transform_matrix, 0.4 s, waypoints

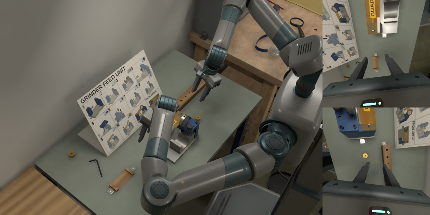R 475 -92 123, 19 5 -98, 90 -42 15, 51. L 521 300 162, 22 7 -97, -97 7 -21, 66. Camera 72 1131 1487, 28 -59 -76, -88 -48 4
right matrix: 0.405 0.895 0.186 0.475 0.906 -0.421 0.052 -0.092 0.125 0.147 -0.981 0.123; gripper: 0.051
left matrix: -0.053 -0.975 0.217 0.521 -0.995 0.071 0.074 0.300 -0.088 -0.212 -0.973 0.162; gripper: 0.066

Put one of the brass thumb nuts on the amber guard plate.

right matrix: 0.175 0.985 0.000 0.445 0.985 -0.175 0.003 -0.050 0.002 -0.001 -1.000 0.046
left matrix: 0.038 -0.932 0.361 0.527 -0.991 0.012 0.136 0.412 -0.131 -0.363 -0.922 0.188
